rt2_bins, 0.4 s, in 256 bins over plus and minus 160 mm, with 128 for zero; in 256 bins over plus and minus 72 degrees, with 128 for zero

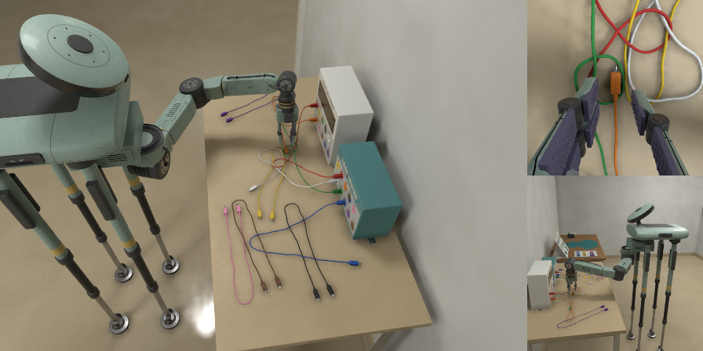R 729 198 61, -1 -25 -97, -100 3 0, 34. Base. Camera 477 -896 1175, 9 63 -77, 99 -14 0

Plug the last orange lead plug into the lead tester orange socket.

0 128 125 124 128 128 127 212 128 128 128
